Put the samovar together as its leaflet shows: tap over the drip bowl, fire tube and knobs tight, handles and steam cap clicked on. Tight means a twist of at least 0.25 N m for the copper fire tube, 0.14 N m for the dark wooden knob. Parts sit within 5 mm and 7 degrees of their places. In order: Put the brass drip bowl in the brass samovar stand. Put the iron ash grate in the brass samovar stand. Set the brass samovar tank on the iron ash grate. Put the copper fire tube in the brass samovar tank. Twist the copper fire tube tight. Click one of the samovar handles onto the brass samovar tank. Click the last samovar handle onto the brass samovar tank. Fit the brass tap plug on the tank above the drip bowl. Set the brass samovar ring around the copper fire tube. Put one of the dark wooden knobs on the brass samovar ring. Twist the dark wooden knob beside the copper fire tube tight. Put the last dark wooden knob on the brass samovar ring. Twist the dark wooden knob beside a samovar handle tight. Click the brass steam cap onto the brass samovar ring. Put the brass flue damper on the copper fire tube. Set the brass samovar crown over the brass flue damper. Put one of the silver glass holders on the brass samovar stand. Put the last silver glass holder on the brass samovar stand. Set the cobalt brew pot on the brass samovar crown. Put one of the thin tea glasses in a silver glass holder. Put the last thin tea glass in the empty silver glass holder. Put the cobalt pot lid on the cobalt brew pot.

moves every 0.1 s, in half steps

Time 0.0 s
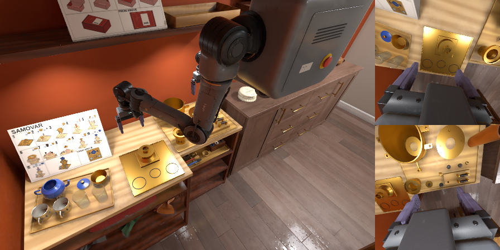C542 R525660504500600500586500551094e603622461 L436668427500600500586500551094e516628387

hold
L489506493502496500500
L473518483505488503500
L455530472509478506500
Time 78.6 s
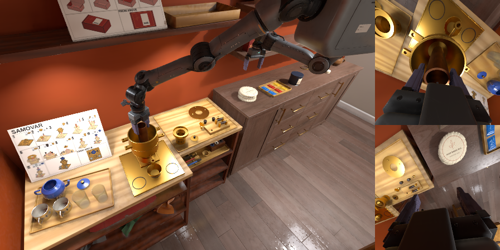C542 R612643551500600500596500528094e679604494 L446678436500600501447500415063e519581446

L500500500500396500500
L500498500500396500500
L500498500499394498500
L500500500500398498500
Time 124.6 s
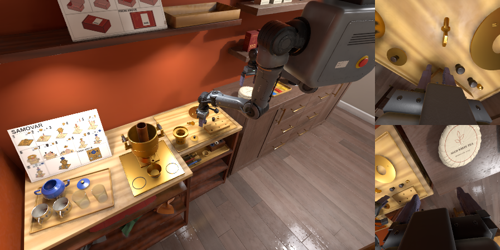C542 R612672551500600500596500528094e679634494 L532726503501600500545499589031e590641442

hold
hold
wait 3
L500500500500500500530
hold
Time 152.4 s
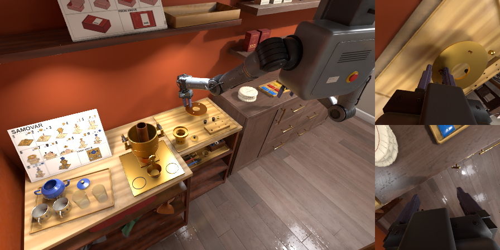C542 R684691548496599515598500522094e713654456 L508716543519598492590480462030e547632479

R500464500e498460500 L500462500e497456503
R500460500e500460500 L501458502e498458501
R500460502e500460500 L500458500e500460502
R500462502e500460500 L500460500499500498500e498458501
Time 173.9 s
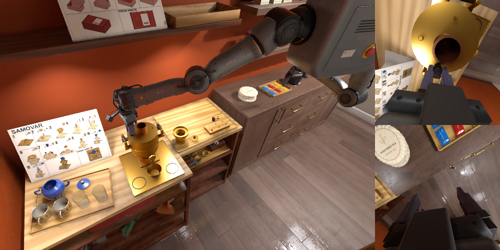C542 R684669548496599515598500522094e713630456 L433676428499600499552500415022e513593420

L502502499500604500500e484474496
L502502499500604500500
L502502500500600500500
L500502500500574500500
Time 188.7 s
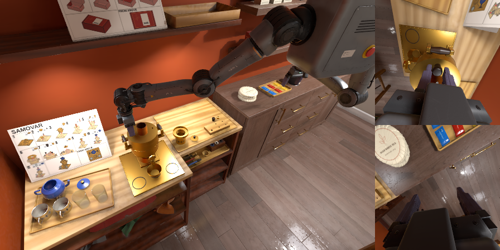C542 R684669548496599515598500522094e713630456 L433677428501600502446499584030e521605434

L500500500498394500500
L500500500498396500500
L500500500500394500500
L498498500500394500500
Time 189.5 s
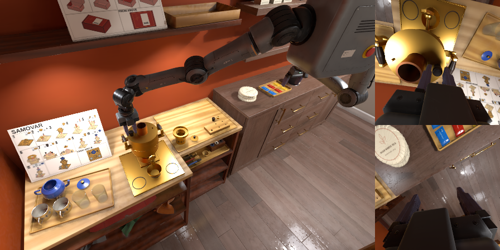C542 R684669548496599515598500522094e713630456 L433677428498600501419500441030e513594441

L500498500500394500500
L500498500500400500500
L500500500498426500500
L500500500498456500500
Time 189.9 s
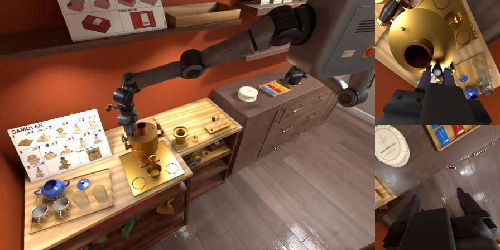C542 R684669548496599515598500522094e713630456 L433676428498600500471499404030e509587441

L500500500500480500500
hold
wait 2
L500500500500500500483
hold
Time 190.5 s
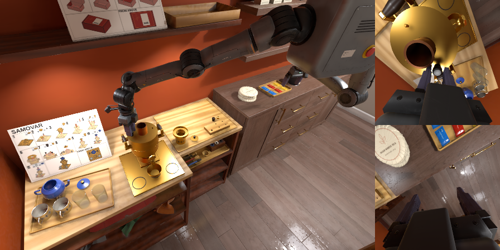C542 R684669548496599515598500522094e713630456 L433676428498600500477499403030e508587441

hold
hold
hold
hold
L500500500500508500500
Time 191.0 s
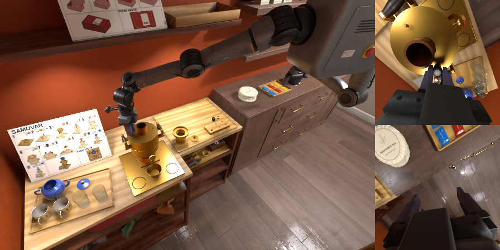C542 R684669548496599515598500522094e713630456 L433676428498600500477499403023e508587441

L500500500500522500500
L500500500500546500500
L500500500500578500500
L500500500500600500500
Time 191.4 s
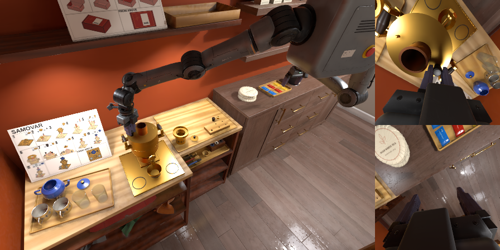C542 R684669548496599515598500522094e713630456 L433676428498600500443499418023e510589442

L500500500500606500500
L500500500500606500500e522536493
L500500500500606500500
L500500500500608500500
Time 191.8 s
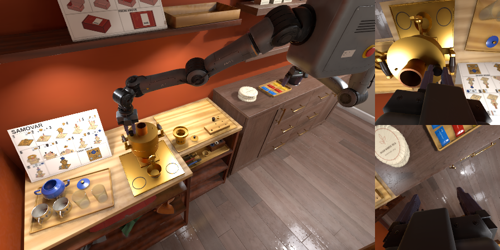C542 R684669548496599515598500522094e713630456 L433676428499600501401499485023e514597440

L500500500500606500500
L500500498500606500500
L500500498500606500500
L500500498500606500500
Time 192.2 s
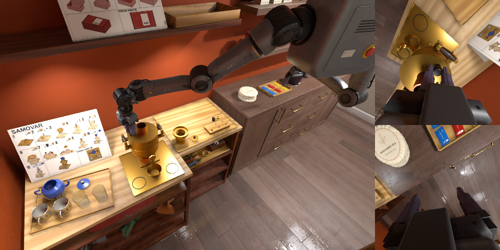C542 R684669548496599515598500522094e713630456 L433677429500600501422499562023e519603437

L500500498500606500500
L500500500500606500500
L500500500500604500500
L500500498500606500500
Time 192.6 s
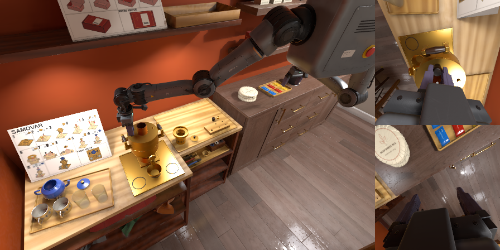C542 R684669548496599515598500522094e713630456 L433677428502600501492500600023e521605433

L499500498500606500500
L499500498500606500500
L499500498500606500500
L500500500500604500500
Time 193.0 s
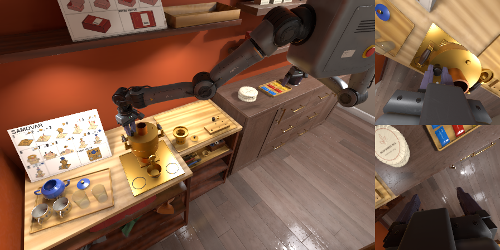C542 R684669548496599515598500522094e713630456 L433677428502600499568500574023e521605428

L500500500500604500500
L498500500500606500500
L499500498500606500500
L498500500502606500500
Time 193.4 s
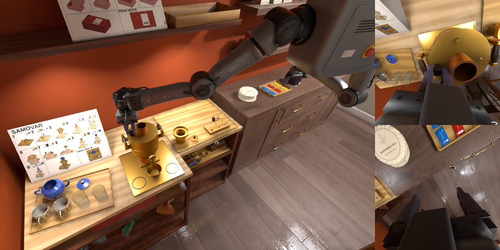C542 R684669548496599515598500522094e713630456 L433677428500600498600500501023e518601424

L498500500502606500500
L498500500500606500500
L500500500500606500500
L500500500500604500500
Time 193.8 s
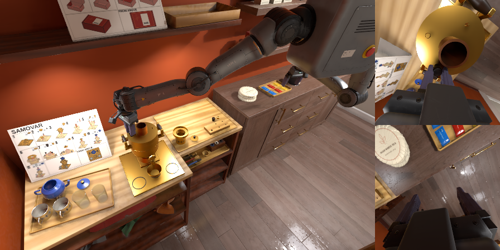C542 R684669548496599515598500522094e712630456 L433677428499600498569500428023e513594420

L500502500500604500500
L500502500500606500500e484474500
L500502500500606500500
L500502500500590500500
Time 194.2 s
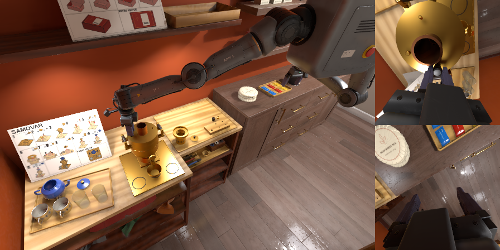C542 R684669548496599515598500522094e713630456 L433677428498600500495500400023e509588420

L500500500500558500500
L500500500500530500500
L500500500500512500500
hold
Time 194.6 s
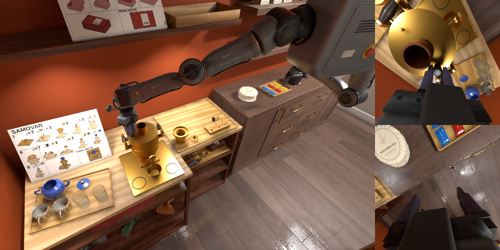C542 R684669548496599515598500522094e713630456 L433677428498600500466500406023e508586420

hold
L500500500500500500510
L500500500500500500507
hold
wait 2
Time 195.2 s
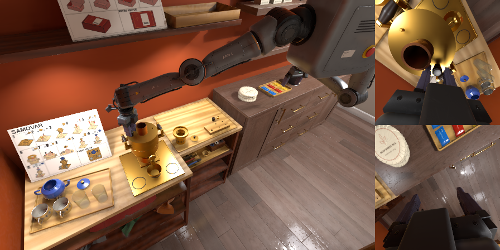C542 R684669548496599515598500522094e713630456 L433677428498600500466500406032e508586420

hold
L500500500500492500500
L500500500500478500500e504510499
L500500500500454500500
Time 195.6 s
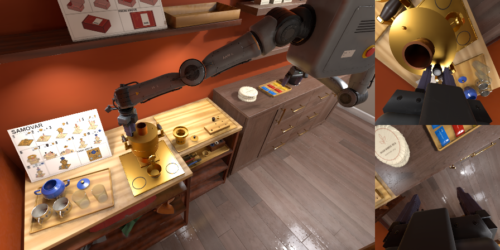C542 R684669548496599515598500522094e713630456 L433677428498600500474500404030e509586420

L500502500500422500500
L500500500500400500500e513522499
L500500500500394500500
L502502499500394500500e517528504
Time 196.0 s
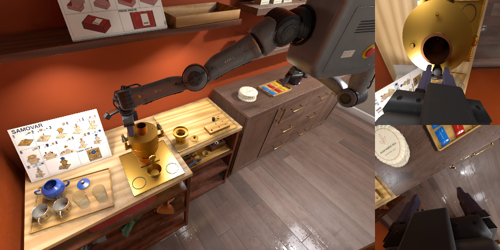C542 R684669548496599515598500522094e713631456 L433677428499600499542500409030e511591420

L500500500500394500500
L500500500500394500500e520532511
L500500500500394500500
L502500500500394500500
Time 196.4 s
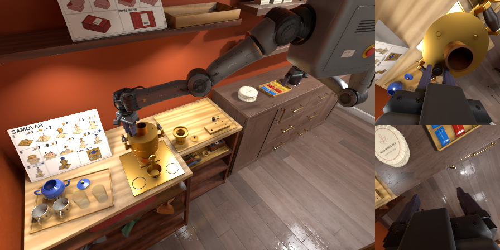C542 R684669548496599515598500522094e713630456 L433677428500600499595500468030e516597422

L500500500498394500500
L500500502498394500500
L500500502500394500500
L500500500500394500500
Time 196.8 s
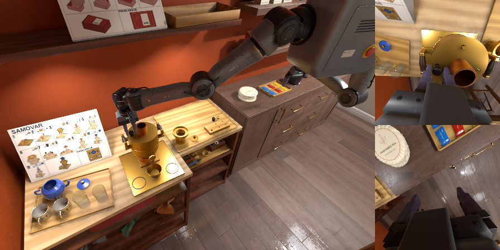C542 R684669548496599515598500522094e713630456 L433677428501600499588499548030e519603426

L500500500500396500500
L500500500498396500500
L502502500498394500500
L500500500500394500500
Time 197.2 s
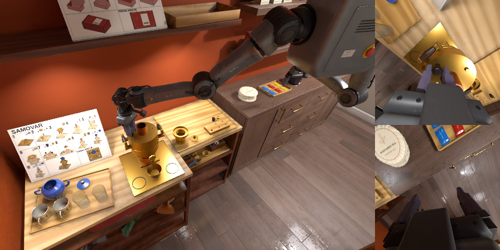C542 R684669548496599515598500522094e713630456 L433677428502600500525499597030e521605430

L500500502500394500500
L500498502498394500500
L500500500498396500500
L498500500500396500500
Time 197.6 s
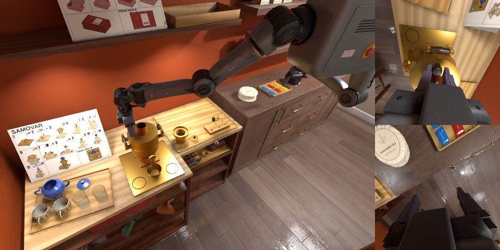C542 R684669548496599515598500522094e713630456 L433676429501600502455499589030e521604434

L498500500500394500500
L500498500498394500500
L500500500498396500500
L498500500500394500500
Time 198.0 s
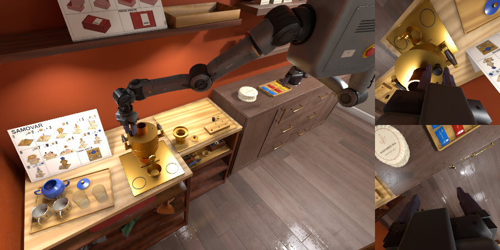C542 R684669548496599515598500522094e713630456 L433677428500600502402499519030e517600438

L498498500500394500500
L500498500498396500500
L500500500498396500500
L500500500500394500500
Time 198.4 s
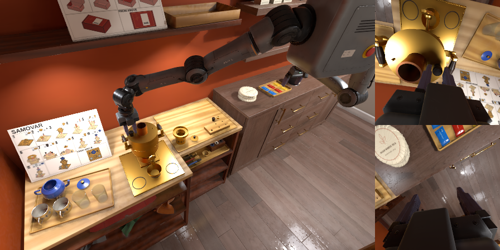C542 R684669548496599515598500522094e712630456 L433677428498600501419499441030e512592441

L500498500500394500500
L500498498500412500500
L500500500500442500500
L500500500500468498500
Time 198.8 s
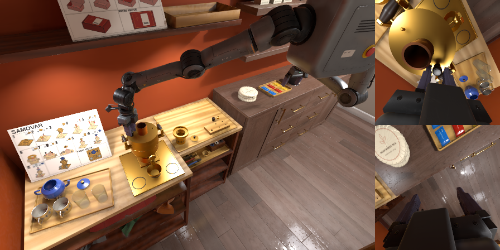C542 R684669548496599515598500522094e712630456 L433676428498600500471500404030e509587441

hold
hold
hold
L500502500500500500483
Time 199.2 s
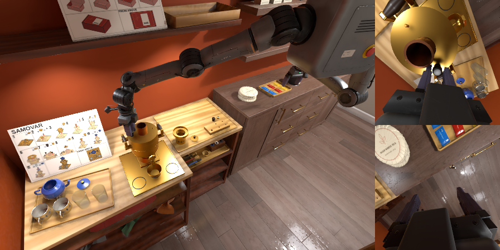C542 R684669548496599515598500522094e712630456 L433676428499600500476500403030e508586440

L500500500
hold
hold
hold
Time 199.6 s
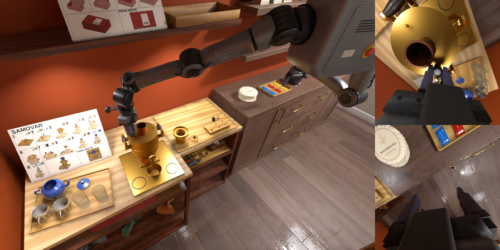C542 R684669548496599515598500522094e713630456 L433676428499600500477500403022e508586441

hold
L500500500500504500500
L500500500500514500500
L500500500500530500500
L500500500500562500500e513524505
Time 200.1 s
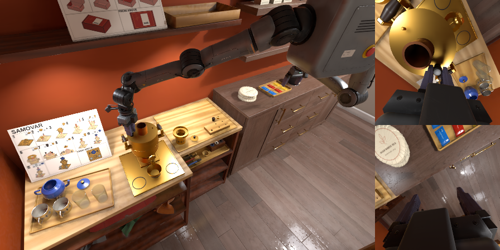C542 R684669548496599515598500522094e713630456 L433676428499600500465500406022e508587441

L500500500500592502500
L500502500500606502500
L500502500500606500500
L500502500500606500500
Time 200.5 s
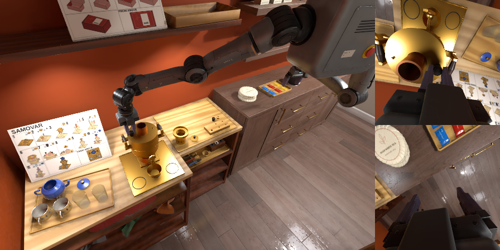C542 R684669548496599515598500522094e713630456 L433676428499600501410500456022e513594441

L500502500500606500500
L500502500500606500500
L500502498500608500500
L502502499500606500500
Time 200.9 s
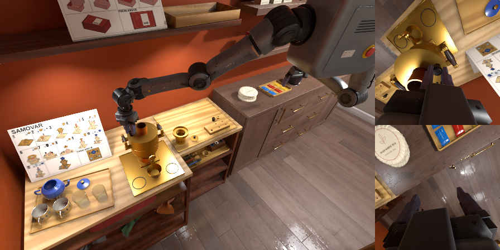C542 R684669548496599515598500522094e713630456 L433676428500600502407500536022e517600438

L502502499500606502500
L500502498500606500500
L500502498500606500500
L500502498500606500500
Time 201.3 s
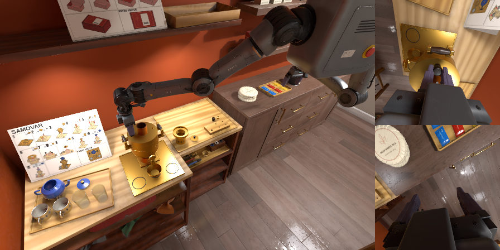C542 R684669548496599515598500522094e713630456 L433676428501600501453500588022e521605434

L500502498500606500500
L500502498500606500500
L500502498500606500500
L500502498500606500500
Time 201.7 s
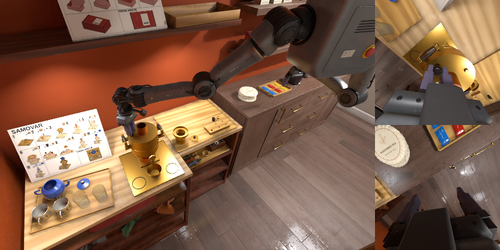C542 R684669548496599515598500522094e713630456 L433676428502600500542499591022e521605430

L500502498500606500500
L500502498500606500500
L500502498500606500500
L500502500500606500500
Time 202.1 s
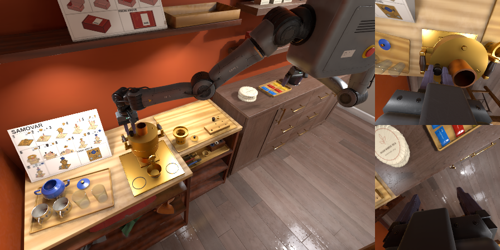C542 R684669548496599515598500522094e713630456 L433676428501600499595499532022e519603425

L500502500500606500500
L500502500500606500500
L500502500500606500500
L500502500500606500500
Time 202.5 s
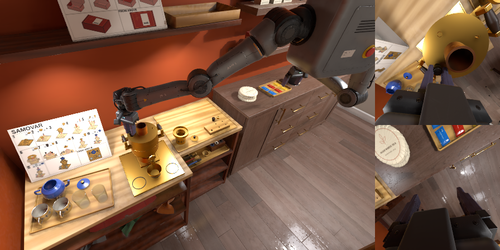C542 R684669548496599515598500522094e713630456 L433676428500600498588499452022e515597421

L500502500502606500500
L500502500500604498500
L500502500500606500500
L500502500500606500500e488480499
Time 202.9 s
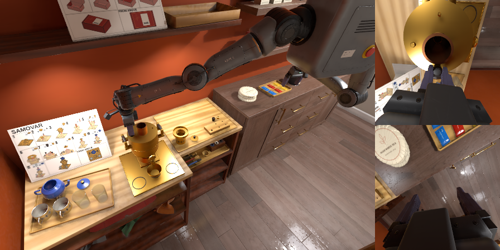C542 R684669548496599515598500522094e713630456 L433676428499600499525499403022e510589420

L500502500500600500500
L500502500500574500500
L500502500500544500500
L500502500500520500500
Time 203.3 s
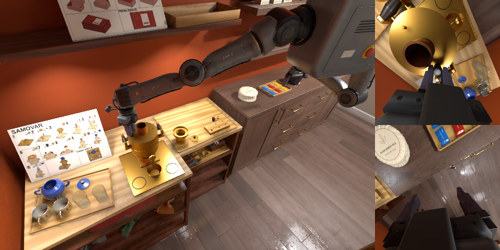C542 R684669548496599515598500522094e713631456 L433676428498600500469499405022e508586420

hold
hold
L500502500500498500510
L500502500500498500507
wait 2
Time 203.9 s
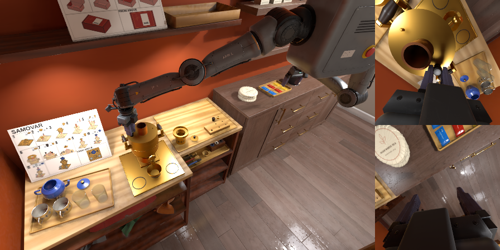C542 R684669548496599515598500522094e713631456 L433677428498600500466499406026e508586420

hold
hold
L500500500500498500500
L500500500500486500500
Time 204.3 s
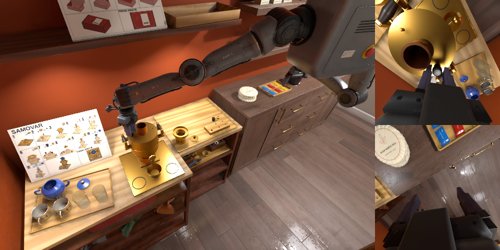C542 R684669548496599515598500522094e713631456 L433677428499600500467499406029e508586420

L500500500500468500500
L500500500500436500500e509516496
L500500500500408500500
L500500498500396500500
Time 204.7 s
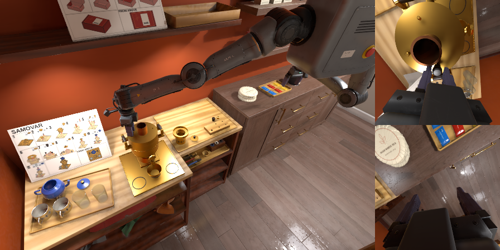C542 R684669548496599515598500522094e713631456 L433677428499600499512499401029e510589420

L500500500500394500500e518528500
L500500500500394500500
L502502500500394500500
L500500500500394500500
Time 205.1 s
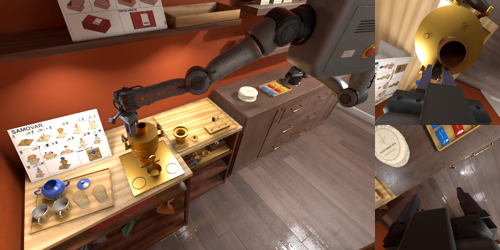C542 R684669548496599515598500522094e713630456 L433677428500600499581500441029e514595421

L500500500500394500500
L500500500498394500500
L500502500498394500500
L500500500500394500500
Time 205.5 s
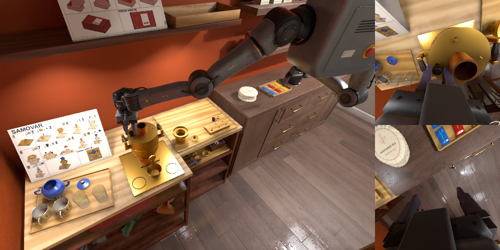C542 R684669548496599515598500522094e713630456 L433677428501600499598499519029e518600424

L502500500500394500500
L501500502498394500500
L500502502498394500500
L498500500500396500500
